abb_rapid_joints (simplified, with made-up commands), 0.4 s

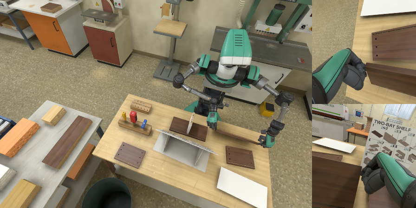R joints 95 34 -93 114 21 -66 112, 575 36 103, 35 42 -84, 94 -16 32, 0, tips 21 44 80, 17 48 125, 6 44 74, -10 40 66, -22 38 60. L joints 97 62 -77 87 -105 89 -117, 576 357 105, -26 -27 -93, -73 -57 37, 0, tips 21 -44 80, 18 -51 125, 6 -44 74, -10 -41 66, -22 -39 60. Torso joints 176. Base. Camera 1310 -230 1209, -57 -19 -80, -35 94 3
T_ROB_R: MoveAbsJ [95.2,34.2,-93.1,114.4,21.1,-65.9,111.8], v10, fine, tool0;
T_ROB_R: g_MoveTo 0.0;
T_ROB_R: Set_thumb [21.0,44.3,80.3];
T_ROB_R: Set_index [17.2,47.9,124.6];
T_ROB_R: Set_middle [6.1,43.7,74.2];
T_ROB_R: Set_ring [-10.2,40.4,66.4];
T_ROB_R: Set_little [-22.3,38.4,59.6];
T_ROB_L: MoveAbsJ [96.8,62.3,-76.8,86.8,-105.2,88.6,-117.4], v10, fine, tool0;
T_ROB_L: g_MoveTo 0.0;
T_ROB_L: Set_thumb [21.1,-44.3,80.4];
T_ROB_L: Set_index [17.6,-50.7,125.4];
T_ROB_L: Set_middle [6.5,-43.7,74.4];
T_ROB_L: Set_ring [-10.4,-40.5,65.9];
T_ROB_L: Set_little [-22.5,-38.9,60.0];
Set_torso [176.1];
Set_base [0.0,0.0,0.0];

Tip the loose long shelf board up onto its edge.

T_ROB_R: MoveAbsJ [96.1,34.0,-91.7,116.1,23.1,-67.1,111.0], v50, fine, tool0;
T_ROB_R: Set_thumb [21.0,44.4,80.4];
T_ROB_R: Set_index [18.1,42.5,122.7];
T_ROB_R: Set_middle [5.7,43.1,75.0];
T_ROB_R: Set_ring [-10.4,40.3,67.1];
T_ROB_R: Set_little [-22.3,38.4,59.5];
T_ROB_L: MoveAbsJ [98.0,62.7,-75.8,88.2,-104.0,90.7,-117.3], v50, fine, tool0;
T_ROB_L: Set_thumb [21.1,-43.8,80.4];
T_ROB_L: Set_index [19.5,-35.8,119.7];
T_ROB_L: Set_middle [6.5,-43.7,74.3];
T_ROB_L: Set_ring [-10.4,-40.6,65.8];
T_ROB_L: Set_little [-22.7,-38.6,60.6];
Set_base [-0.2,0.1,0.0];
